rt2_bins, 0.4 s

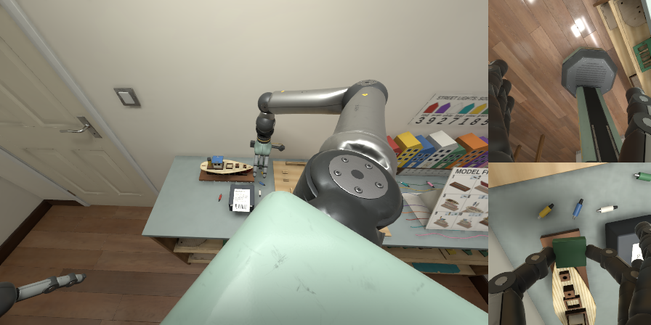R 374 -531 152, -2 3 -100, -50 87 4, 30, tips 0 -24 145, 23 77 145, 0 24 146, -23 81 144. L 432 222 303, 0 0 -100, 0 -100 0, 126, tips 0 76 145, 23 -74 147, 0 -74 147, -23 -74 147. Base. Head -51 49. Camera 103 -63 765, 41 -51 -75, -78 -63 0

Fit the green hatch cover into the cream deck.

0 192 164 125 127 128 141 223 128 128 128 128 128 128 128 128 128 128 128 128 128 128 128 128 128 128 0 128 128 128 128 128 128 128 128 128 128 128 128 128 128 128 128 128
